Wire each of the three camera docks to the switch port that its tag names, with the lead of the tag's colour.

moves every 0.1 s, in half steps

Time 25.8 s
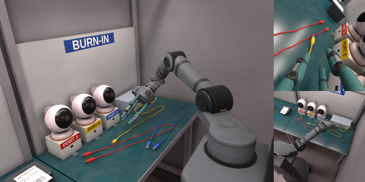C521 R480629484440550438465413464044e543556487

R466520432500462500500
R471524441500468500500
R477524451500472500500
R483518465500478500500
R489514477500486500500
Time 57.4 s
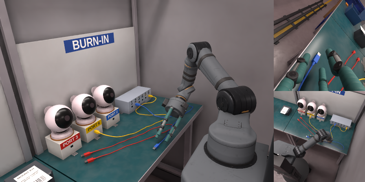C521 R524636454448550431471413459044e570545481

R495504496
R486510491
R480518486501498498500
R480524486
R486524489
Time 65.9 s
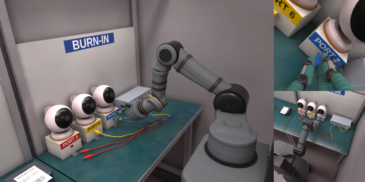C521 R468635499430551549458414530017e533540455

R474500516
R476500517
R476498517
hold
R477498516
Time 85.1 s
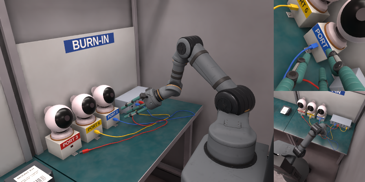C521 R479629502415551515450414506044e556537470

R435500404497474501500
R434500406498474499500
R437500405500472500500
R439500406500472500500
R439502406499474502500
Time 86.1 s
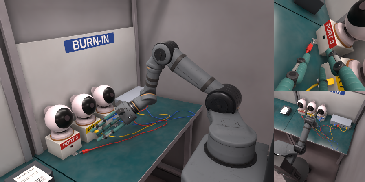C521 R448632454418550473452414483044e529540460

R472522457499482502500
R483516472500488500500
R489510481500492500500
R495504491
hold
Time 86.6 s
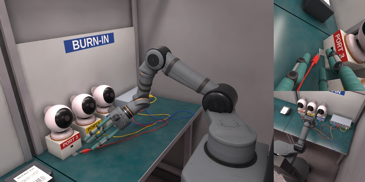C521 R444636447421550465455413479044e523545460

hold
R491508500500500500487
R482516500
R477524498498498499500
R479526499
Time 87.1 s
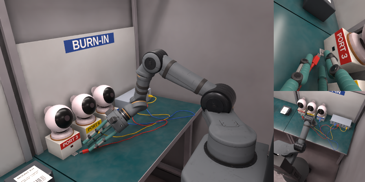C521 R440640446421550463455413479031e519548460

R486522498
R494516499500502500490
R500510500
R502506501501500498481
R500504500
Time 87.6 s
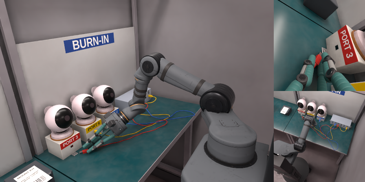C521 R439643446422550464454414479018e517551461

R498502499500500500500
hold
hold
hold
R498500499
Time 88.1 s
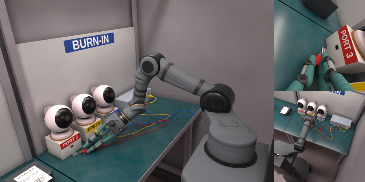C521 R439643446421550464454413479017e517552461

R498494499
R500484500
R500472500
R500466500
R500470500
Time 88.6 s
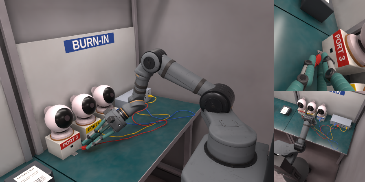C521 R438637446421550464454413479017e518547459

R500480500
R500490500
hold
hold
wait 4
R500496491500504500500
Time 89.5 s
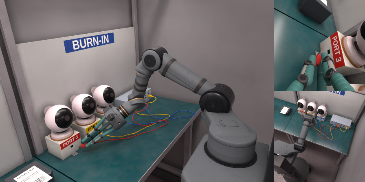C521 R438635446421550464454413479017e519545459

R500492482500510500500
R501490476500518500500
R499490475500526500500
R499492479500532500500e506482441
R499494484502536501500
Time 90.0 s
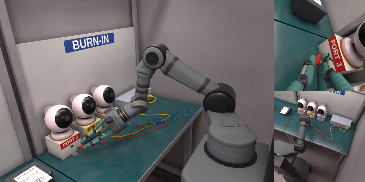C521 R438633440416550479451413488017e520540448

R501498489502540501500
R499502493500540500500
R496500494499540502500
R497498496499542502500
R500500496500542500500
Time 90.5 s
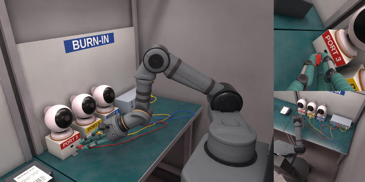C521 R438633438414549510451413506017e518539430

R498500495500540500500
R495502493502540501500
R493502492502540501500
R488506488500538500500
R484508488500532500500
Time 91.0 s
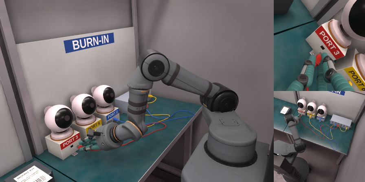C521 R437633436423550540456413522017e512540411

R483508490500522500500
R486506493500514500500
R493502497499508502500
R497500496
hold
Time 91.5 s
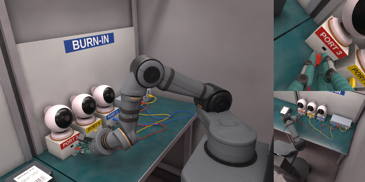C521 R435635434428549549459413527017e508543405

hold
hold
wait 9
R495500506501500498500
R489500510
R482500514
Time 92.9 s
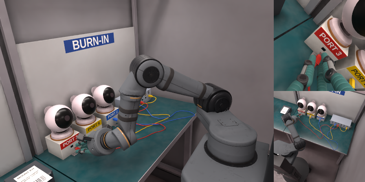C521 R434635435428550549458413527017e507543406

R480498515501500498500
R480498515
R483500512
R489500510
R493500505
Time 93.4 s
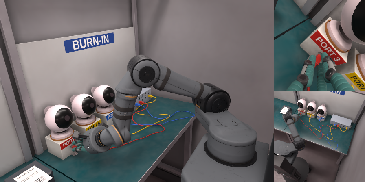C521 R429634438429550549458414527017e505543409

hold
hold
R496500503
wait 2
R496500503
R490500506
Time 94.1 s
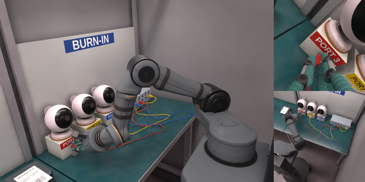C521 R429634439429550549458414527017e505543409

R483500512
R480500515
R476500517
R477500516
R476500517
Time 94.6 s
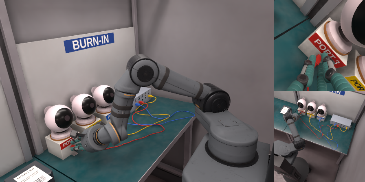C521 R427634440430552549456414528017e504543410

hold
R477500516
R487500509
R494500504
R500500500
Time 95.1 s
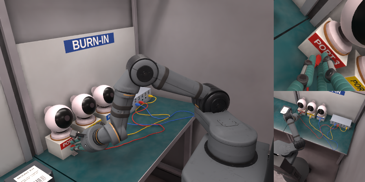C521 R427635440429551549457414527017e504543410

R505500498
hold
hold
hold
hold
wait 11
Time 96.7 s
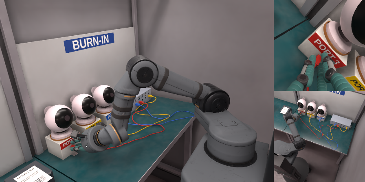C521 R427635440428550549458413527017e504544410

R506498496500500500510
R506498496500500500508
hold
hold
R500500500500500500510
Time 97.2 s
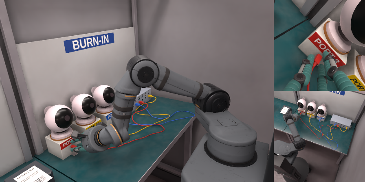C521 R428634439428550549458413527025e505544409

R504496497
R511490492
R520482485
R529472481500502500540
R539462474500502500540
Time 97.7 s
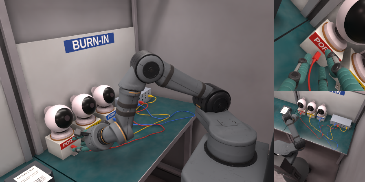C521 R433629436429550549458413527041e508540407

R546452469500500500540
R549446468500500500540
R549446468501500498540
R543454470501500498540
R537464474500502500540
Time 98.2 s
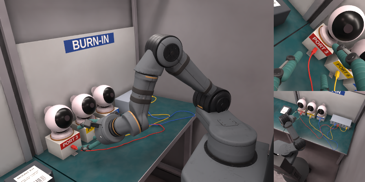C521 R445616428428550549458413527085e521527403

R527476482500502500540
R517484488500500500539
hold
R503498499
hold
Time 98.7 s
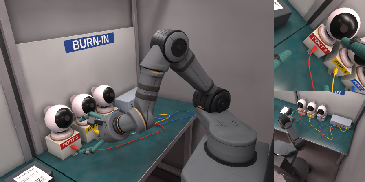C521 R449613425428550549458413527128e525524402

hold
hold
hold
hold
hold
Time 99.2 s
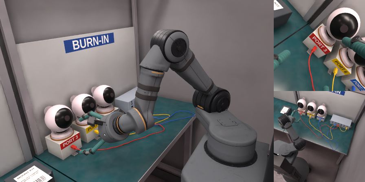C521 R449613425428550549458413527128e525524402

hold
hold
hold
hold
hold
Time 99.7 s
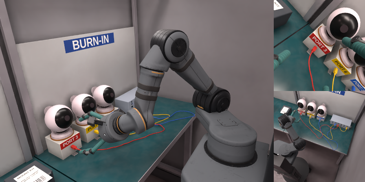C521 R449613425428550549458413527128e525524402

done
